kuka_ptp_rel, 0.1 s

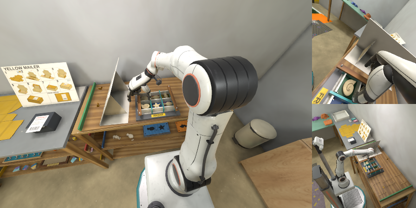R joints -5 9 107 19 77 -122, 524 176 119, 0 0 -100, 5 100 0, 78, tips 22 0 177, 22 137 178, 9 61 106, -14 57 94, -30 56 85. Torso joints 389. Base. Camera 17 144 652, 64 -11 -77, -16 -99 0

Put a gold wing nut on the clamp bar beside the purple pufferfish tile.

PTP_REL {A1 1.16, A2 -0.81, A3 0.72, A4 0.21, A5 -0.40, A6 0.77}
GRIP(63.1)
SET_thumb({thumb_x 0.1, thumb_y 4.0, thumb_z 0.4})
SET_index({index_x 0.0, index_y -2.6, index_z 0.5})
